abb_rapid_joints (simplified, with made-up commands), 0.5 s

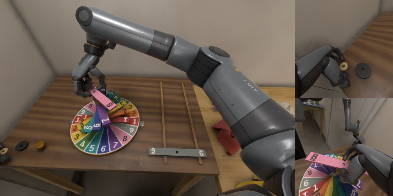R joints 86 26 -57 75 119 -89 -38, 501 96 193, -23 -13 -96, -38 93 -4, 12, tips 17 26 108, 26 65 110, 6 45 63, -14 43 57. L joints 79 118 -128 122 15 -26 128, 447 491 -1, 20 -24 -95, -68 -73 4, 23, tips 17 -19 107, 26 -73 109, 6 -43 75, -13 -40 66. Torso joints 629. Base. Camera 128 -18 525, 67 -15 -72, -22 -98 0
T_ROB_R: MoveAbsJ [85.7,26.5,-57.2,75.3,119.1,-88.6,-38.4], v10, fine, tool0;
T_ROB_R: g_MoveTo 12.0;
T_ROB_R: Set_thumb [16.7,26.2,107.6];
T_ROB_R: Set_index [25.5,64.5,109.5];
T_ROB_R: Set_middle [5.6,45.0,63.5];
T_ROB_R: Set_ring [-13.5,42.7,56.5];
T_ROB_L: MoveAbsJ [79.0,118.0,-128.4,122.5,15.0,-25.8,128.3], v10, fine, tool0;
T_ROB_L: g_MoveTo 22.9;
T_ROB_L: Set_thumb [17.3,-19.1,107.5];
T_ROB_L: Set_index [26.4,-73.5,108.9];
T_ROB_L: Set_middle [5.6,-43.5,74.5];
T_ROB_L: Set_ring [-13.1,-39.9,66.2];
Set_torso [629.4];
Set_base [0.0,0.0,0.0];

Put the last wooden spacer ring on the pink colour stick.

T_ROB_R: MoveAbsJ [82.0,25.8,-58.8,76.4,116.4,-86.1,-40.1], v100, fine, tool0;
T_ROB_R: g_MoveTo 0.0;
T_ROB_R: Set_thumb [18.1,32.1,104.7];
T_ROB_R: Set_index [24.5,54.5,104.5];
T_ROB_R: Set_middle [5.6,44.5,64.1];
T_ROB_R: Set_ring [-13.3,41.9,57.2];
T_ROB_L: MoveAbsJ [79.0,118.2,-128.6,122.7,14.0,-26.2,128.8], v10, fine, tool0;
T_ROB_L: g_MoveTo 0.0;
T_ROB_L: Set_thumb [18.5,-30.6,105.2];
T_ROB_L: Set_index [25.8,-62.0,105.7];
T_ROB_L: Set_middle [5.6,-43.5,71.5];
T_ROB_L: Set_ring [-13.1,-39.9,63.2];
